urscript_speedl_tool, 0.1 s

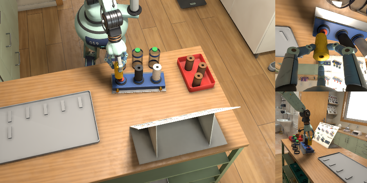R -79 1122 909, 7 96 -27, 97 -13 -20, 35, tips 0 -25 146, 22 13 146, -22 13 145. Base. Camera 1276, 1 83 56, 100 -1 0

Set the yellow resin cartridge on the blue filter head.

speedl(in_tool([0.014, 0.001, -0.001, 0.00, 0.00, 0.00]), a=5)
rq_move(219)
set_thumb([0.000, 0.000, 0.000])
set_index([0.000, 0.000, 0.000])
set_middle([0.000, 0.000, 0.000])
set_base([0.000, 0.000, 0.00])
